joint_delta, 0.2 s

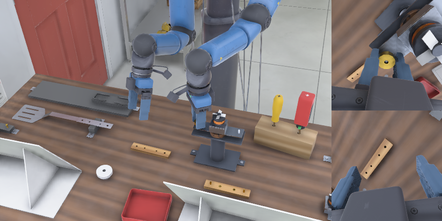R joints 34 -9 127 0 -96 40, 381 -418 132, 31 -21 -93, -92 -30 -24, 94. L joints -47 47 50 0 -97 145, 493 -233 148, 0 0 -100, 99 13 0, 27. Torso joints 804. Base. Camera 1454 -437 1009, -77 8 -64, 15 99 -5

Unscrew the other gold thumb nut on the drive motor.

R501501499500500500500 L500503495500502688492 B500500500
